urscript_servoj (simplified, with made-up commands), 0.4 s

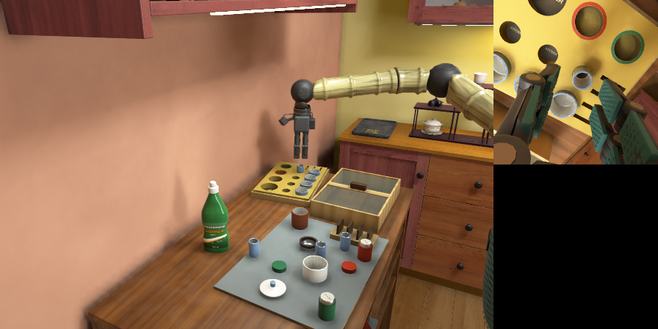R joints 112 47 65 83 106 84 7, 849 -356 871, -1 1 -100, 42 -91 -1, 44. Torso joints 463. Camera 224 939 1408, 52 -77 -38, -83 -55 -2
servoj([1.9615, 0.8216, 1.1401, 1.4496, 1.8563, 1.4731, 0.1200])
rq_move(154)
set_torso([0.463])

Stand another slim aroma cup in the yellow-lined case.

servoj([1.9908, 0.8146, 1.1565, 1.6126, 1.8602, 1.4651, 0.2950])
set_torso([0.462])
